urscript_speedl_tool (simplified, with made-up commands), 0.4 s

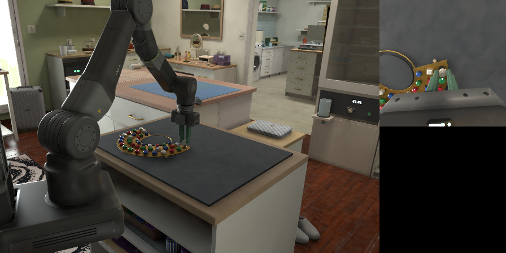R -12 482 1209, 0 100 0, 84 0 -54, 18. Base. Camera 533, 1 33 94, 100 -2 0

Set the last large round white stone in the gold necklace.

speedl(in_tool([0.000, -0.006, 0.017, 0.00, 0.00, 0.00]), a=5)
rq_move(254)
set_base([0.000, 0.000, 0.000])
